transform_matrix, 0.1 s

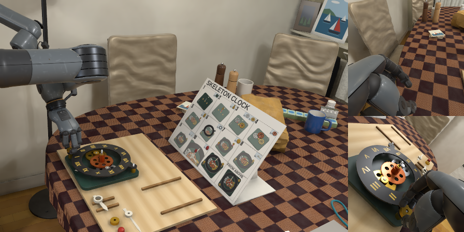R 405 -97 65, 2 -2 -100, 10 -100 2, 12, tips 7 33 122, 24 58 124, 6 65 125, -13 40 60. L 497 167 174, 18 -51 -84, -87 -48 10, 13, tips 16 -26 123, 25 -67 125, 6 -43 74, -13 -40 67. Base. Camera -13 -1092 736, 59 68 -44, 79 -61 11
right matrix: 0.995 0.096 0.021 0.405 0.097 -0.995 -0.018 -0.097 0.019 0.020 -1.000 0.065; gripper: 0.012; thumb: 0.007 0.033 0.122; index: 0.024 0.058 0.124; middle: 0.006 0.065 0.125; ring: -0.013 0.040 0.060
left matrix: 0.458 -0.870 0.183 0.497 -0.715 -0.482 -0.506 0.167 0.528 0.101 -0.843 0.174; gripper: 0.013; thumb: 0.016 -0.026 0.123; index: 0.025 -0.067 0.125; middle: 0.006 -0.043 0.074; ring: -0.013 -0.040 0.067
base: 0.000 0.000 0.000

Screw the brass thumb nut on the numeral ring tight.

right matrix: 0.993 -0.113 0.016 0.400 -0.112 -0.993 -0.022 -0.098 0.018 0.020 -1.000 0.065; gripper: 0.001; thumb: 0.024 0.065 0.108; index: 0.024 0.046 0.118; middle: 0.006 0.047 0.117; ring: -0.013 0.041 0.058
left matrix: 0.457 -0.870 0.184 0.496 -0.715 -0.482 -0.506 0.167 0.529 0.100 -0.843 0.175; gripper: 0.014; middle: 0.006 -0.043 0.075
